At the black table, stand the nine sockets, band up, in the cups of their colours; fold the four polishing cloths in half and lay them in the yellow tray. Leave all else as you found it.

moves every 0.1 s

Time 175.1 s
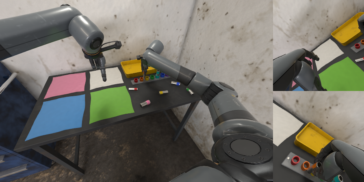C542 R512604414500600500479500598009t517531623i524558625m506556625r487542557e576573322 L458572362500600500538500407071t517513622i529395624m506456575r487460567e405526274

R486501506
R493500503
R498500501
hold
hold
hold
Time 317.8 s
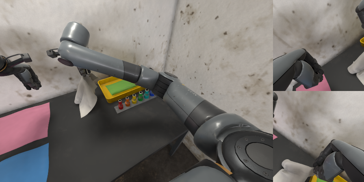C542 R431576365497600502449497586000t515535622i523545623m506546624r487548621e527566328 L391575341504600504551501414000t516460622i524449624m506450624r487449621e376532232

hold
hold
R500500500 L503505500
R500501500 L507511500t501501500i500498501m500497501r500497500
L511518499500501500500t500510501i501488502m500492501r499492500
R501502500 L513522499t500518501i502482501m500481501r498481501
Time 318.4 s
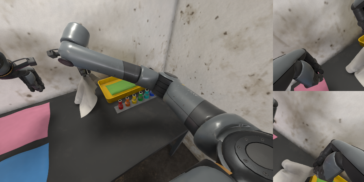C542 R431577365497600502449497586000t515535622i523545623m506546624r487548621e527566328 L393579340504600504551501414000t516462623i524446625m506447625r487446621e376533232

R501502500 L516528499500501501500t501518500i502481499m500478500r499484500e500503504
R501502500 L518530499500501501500t501512500i501487499m500485499e501503507
R501502500 L520531499500502501500m500493499r499493499
R502503499 L520532499499502501500
R501503499 L519532500t500501500
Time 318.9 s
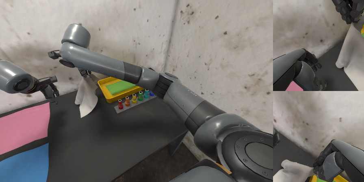C542 R431577365497600502449497586000t515535622i523545623m506546624r487548621e528567328 L402594340502600503548501413036t517480624i526427625m506427624r485428621e376536236

R501503500 L521531501500501501500
R502504500 L522530502500502501500
R503505499 L523528504
R503506499 L525527506500502500500
R503506500 L524525507500502500500
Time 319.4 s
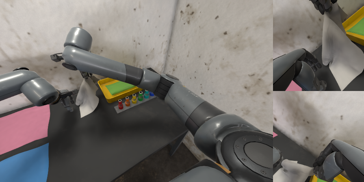C542 R432580365497600502449497586000t515535622i523545623m506546624r487548621e529569328 L415611341502600503546502411037t517480623i526427625m506426624r485426621e378541245

R503505500 L520525507500502500500
R502504500 L514523505
R502504500 L508520502
L503515501
R501501500 L501508500
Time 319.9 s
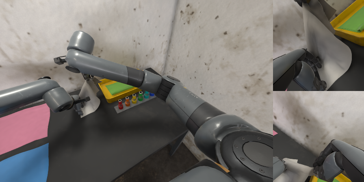C542 R433582365497600502449497586000t515535622i523545623m506546624r487548621e530570328 L422623344502600502544501410037t517480623i526427625m506426624r485426621e380547252

L500502500
hold
hold
hold
hold
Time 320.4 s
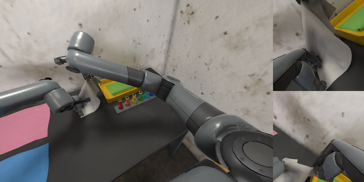C542 R433583365497600502449497586000t515535622i523545623m506546624r487548621e531570328 L422623344502600503544501410037t517480623i526427625m506426624r485426621e380547252

hold
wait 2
L501501500
L502502502
L503502503
L502502503
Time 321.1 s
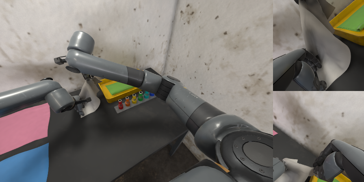C542 R433583365497600502449497586000t515535622i523545623m506546624r487548621e531570328 L422624344502600502544501410037t517480623i526427625m506426624r485426621e381548253

L501502502
L501502501
L500502500
L500503500
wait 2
R500501499 L499502498
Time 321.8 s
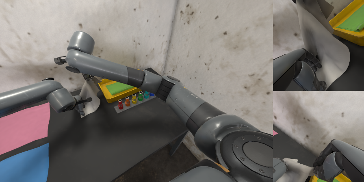C542 R433582365497600502449497586000t515535622i523545623m506546624r487548621e530570328 L423624345502600502544501410038t516480623i526427625m506426624r485426621e381548254

R499502497 L499502496
R499502495 L498502492
R498502492 L496503488
R497503489 L495503485t499503501
R497504487 L494503482500499501500t498505501
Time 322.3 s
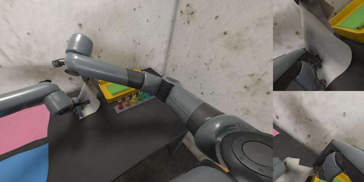C542 R432584362497600502449497586000t515535622i523545623m506546624r487548621e530572328 L421624341502600503544502410034t519477623i526427625m506426624r485426621e379547250

R497503487 L494503480
R497503487 L494503480499499500500t497507501
R498503487 L494504480499499500500t497508501
R499503487 L495504480
R501502487 L497504479t496508501
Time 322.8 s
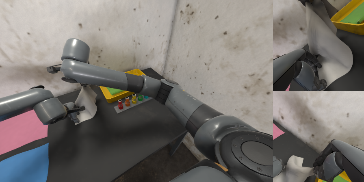C542 R431585355497600502449497586000t515535622i523545623m506546624r487548621e530574327 L419624332502600503546502411034t519477624i526427625m506426624r485426621e376546242

R502502487 L499504479499499501500t496509500
R504502488 L501504478t496510500
R506502489 L504504479t496510500
R507501490 L506503480t497510501
R508501490 L508503480500499500500
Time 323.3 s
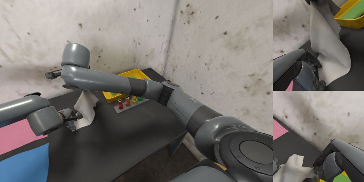C542 R434586348497600502449497586000t515535622i523545623m506546624r487548621e532576327 L420624322501600503547502412036t515479623i526427625m506426624r485426621e375544236

R509501490 L508503480t499510501i500499500
R510501491 L509504480
R509501491 L509503480499499500500
R509502490 L509503480t500510501
R509501490 L508503482t501509501
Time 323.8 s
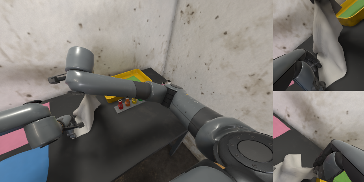C542 R439587343497600501449497586000t515535622i523545623m506546624r487548621e536579326 L424624313501600503548502412038t515481624i526426625m506426624r485426621e374543233

R508501492 L508503483
R507501494 L507503485t501508500
R505502495 L505503488t501508500
R503502496 L504503491
L502503494500499500500
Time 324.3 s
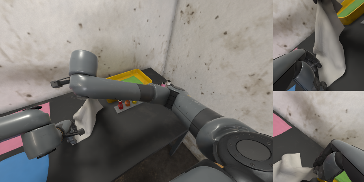C542 R442588340497600501449497586000t515535622i523545623m506546624r487548621e538581326 L426624307501600503548502412039t517482624i526426625m506426624r485426621e374543231

Lt501507500
L501503498t500507500
Lt500506501
Lt500504500i500501499r500501500
Lt500497500i500504499m500501500r501506500
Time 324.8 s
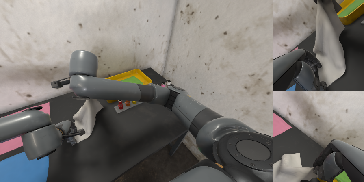C542 R442588340497600501449497586000t515535622i523545623m506546624r487548621e538581326 L426624307501600503549502413039t517482623i526426625m506426624r485426621e374543231

Lt501492499i500505499m500502500
hold
R500500500 Lt500501501i500497501m500499501r500495500
L499502500500500500500m500498500
hold
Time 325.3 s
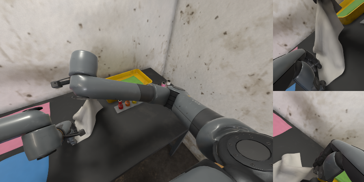C542 R442588340497600501449497586000t515535622i523545623m506546624r487548621e538581326 L427624307501600502549502413036t517479623i526427625m506427625r485427621e373543231

hold
L500503499t500502500
Lt501503500i500499500
L500499500t501509500i501493500m500494500r499494500
R501501501 L499495501t501517500i501488500m500488500r499488500
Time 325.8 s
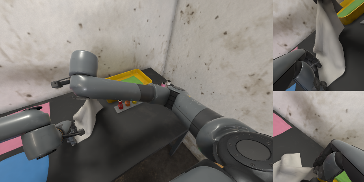C542 R442588340497600501449497586000t515535622i523545623m506546624r487548621e538581326 L427624307501600502549501413040t517481624i526425625m506425624r485425621e374543231

R503501502 L499489503500501500500t500522499i502483500m500484500r499484500
R504501502 L498483504t500516500i501485500m500485500r499485500
R504501501 L497480507500501500500t499507500m500490500r499490500
R505502502501500499500 L496479510500502500500
R505503503 L495483516500503500500
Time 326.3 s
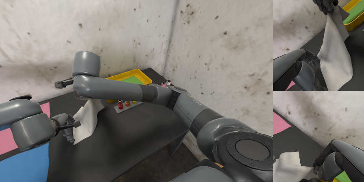C542 R445589341498600502449497586000t515535622i523545623m506546624r487548621e540582326 L425615311501600502547501411080t517502624i528406625m506405624r483405621e374539229

R505503503 L494489521500503500500
R505503502 L495495524499503499500
R505503502 L495500524499503499500
R505503502 L496508520500502500500
R504503501 L497516515
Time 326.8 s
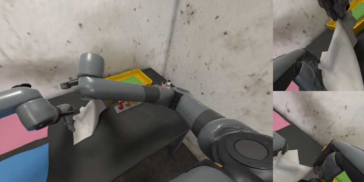C542 R447591342498600502449497586000t515535622i523545623m506546624r487548621e543583325 L422615322501600501542500409080t517502624i528406625m506405624r483405621e375540234

R503502500 L499519509501501500500
R502501500 L501519504
R501501500 L501516500500500500500
L501512500
L501507500
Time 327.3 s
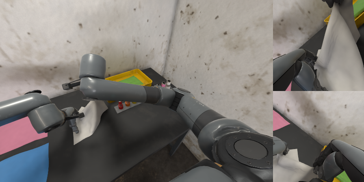C542 R448591342498600502449497586000t515535622i523545623m506546624r487548621e544583325 L423623324502600501542500409080t517502624i528406625m506405624r483405621e375545238

L501503500
hold
hold
hold
hold
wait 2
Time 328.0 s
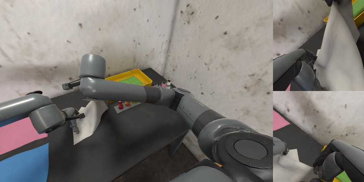C542 R448591342498600502449497586000t515535622i523545623m506546624r487548621e544583325 L423624324502600501542500409080t517502624i528406625m506405624r483405621e375545238

L500501500
L500502500
L500503500
L500503500
L500503500
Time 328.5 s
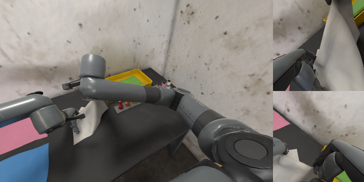C542 R448591342498600502449497586000t515535622i523545623m506546624r487548621e544583325 L423624324502600501542501409080t517502624i528406625m506405624r483405621e375546238

L500503499
hold
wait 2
Lt500496500i500503500m500505501r500505500
L500503500500500500500i500504500
Lt500496500r500505500
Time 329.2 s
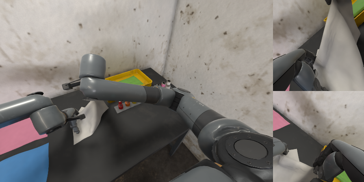C542 R448591342498600502449497586000t515535622i523545623m506546624r487548621e544583325 L423624324501600502542501409077t517500624i528407625m506406624r483407621e375546238

L500503499500500500500t500495500i500504500m500505500r500505500
Li500504500r500505500
Lt500494500i500504500m500505500r500505500
Lt500494500i500504500m500505500r500505500
Lt500493500i500504500r500505500
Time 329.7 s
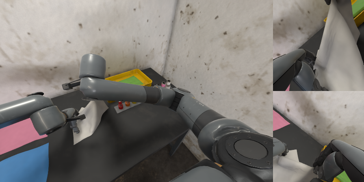C542 R448591342498600502449497586000t515535622i523545623m506546624r487548621e544583325 L423624324501600502542502409071t516498623i527413625m506408624r484416621e375546238

Li500504500m500505500r500505500
Lt501493500i500504499m500505500r500505500
Lt501493501i500504500r500505500
Lt501493500i500505500m500505500r500505500
L500502500t500497500i500505500m500505500r500505500
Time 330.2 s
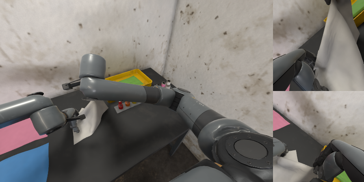C542 R448591342498600502449497586000t515535622i523545623m506546624r487548621e544583326 L423624324501600502542502409064t516496623i527419625m506411624r485423621e375546238

Lt500498500i500505500m500505500r500505500
Li500505500m500505500r500505500
L500503499i500505500m500505500r500505500
Li500505500m500505500r500505500
Li500505500m500505500r500505500
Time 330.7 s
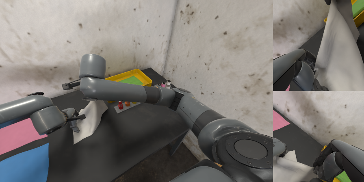C542 R448591342498600502449497586000t515535622i523545623m506546624r487548621e544583325 L423624324501600503542502409058t516495623i526426625m506416624r485431621e375546238

Li500505500m500505500r500505500
Li499505500m500505500r500505500
Li499506500m500505500r500505500
Li499506499m500505500r500505500
Li499507499m500505500r500505500
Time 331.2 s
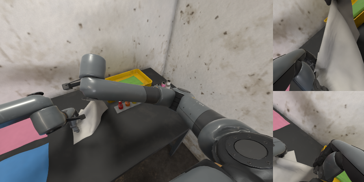C542 R448591342498600502449497586000t515535622i523545623m506546624r487548621e544583325 L423624324501600503542502409054t516496623i526429625m506421625r486438621e375546238

L500503498i500502499m500505500r500505500
Lm500505500r500505500
Lm500505500r500505500
Lt501493500i500501500m500501500r500499500
R500500500 Lt501479499i499508498m500505499r499488500
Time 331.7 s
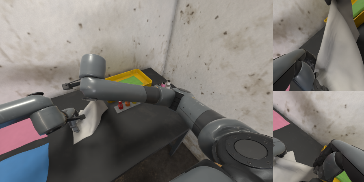C542 R448591342498600502449497586000t515535622i523545623m506546624r487548621e544583325 L423624324501600503542502409051t516495623i525431624m506423625r487445621e375546238

Lt502466496i499516496m500509498r499488500
Lt503460492i498519494m500513497r499493500
Lt503465490i499517495m500512497r500502500
L500501501t502479492i499513496m500511498r501508500
Li499514496m500509499r501509500
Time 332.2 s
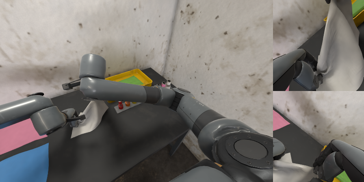C542 R448592342498600502449497586000t515535622i523545623m506546624r487548621e544583325 L423625324501600502542502409004t517461619i524446621m506436622r486436621e375546238

Lt503484494i499516495m500508500r501508500
L500501500t503482493i498518494m500507499r501506500
Lt504480491i498519492m500508498r500505500
Lt504478491i498520492m500509498r500506500
Lt504476490i498521491
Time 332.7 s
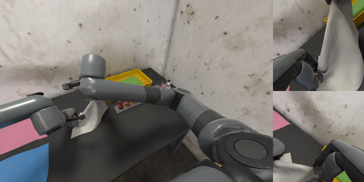C542 R448591342498600502449497586000t515535622i523545623m506546624r487548621e544583325 L423625324501600503542502409001t516463620i524448624m506443623r487448621e375546238

Li498522491m500509497r500504500
Lt504473488i498522490m500510496r500503499
Li498522489
L501502499t505471487i498522489
L501501499m500509496
L500499500
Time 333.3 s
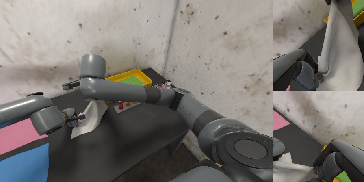C542 R448592342498600502449497586000t515535622i523545623m506546624r487548621e544583325 L423624324501600503542502409000t516464622i524450625m506445624r487452621e375546238

L500498500t505470487m500510496
L500496500
L500494500
L500492500t505470486m500510495
L501491500
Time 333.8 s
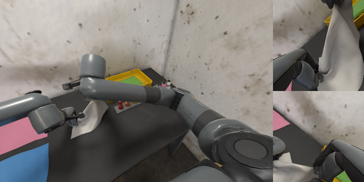C542 R448591342498600502449497586000t515535622i523545623m506546624r487548621e544583325 L423622324501600502542502409000t516464622i524449625m506446624r487452621e375545238

L501491500i498524488
L500491500
L499491500
L500492500
L500495500
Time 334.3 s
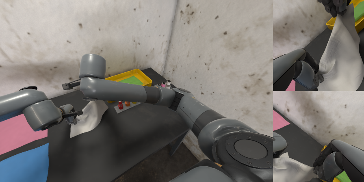C542 R448591342498600502449497586000t515535622i523545623m506546624r487548621e544583325 L423617324501600502542502409000t516464622i524449625m506446624r487452621e375543236

L500497500
hold
hold
hold
R500499500 L498496499
L496492498500499500500
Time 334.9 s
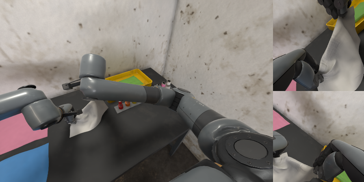C542 R448591342498600502449497586000t515535622i523545623m506546624r487548621e544583325 L422616324501600502542502409000t516464622i524449625m506446624r487452621e375542236

R500497500499500501500 L494487498
R500497500 L493484497500498499500
R500496501 L491480497500498499500
R500496501 L490478497500498499500
R500495500499500501500 L489478497500498499500
